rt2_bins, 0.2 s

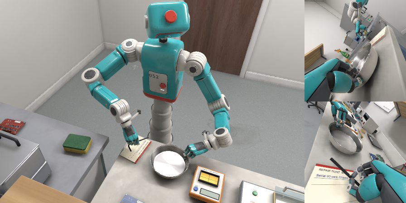R 357 9 49, -12 12 -98, 70 71 0, 0, tips 12 24 72, 13 34 73, 4 29 43, -6 28 39, -14 27 35. L 337 216 35, 31 -39 -87, -53 69 -50, 0, tips 9 -26 82, 16 -34 83, 2 -34 83, -7 -29 37, -15 -27 33. Camera 905 282 814, -70 -26 -66, -36 93 1

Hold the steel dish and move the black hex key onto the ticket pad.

0 127 123 112 128 128 138 255 128 128 128 128 128 128 128 128 128 128 128 128 128 128 128 128 128 128 128 128 128 253 128 128 128 128 128 128 128 128 128 128 128 128 128 128 128
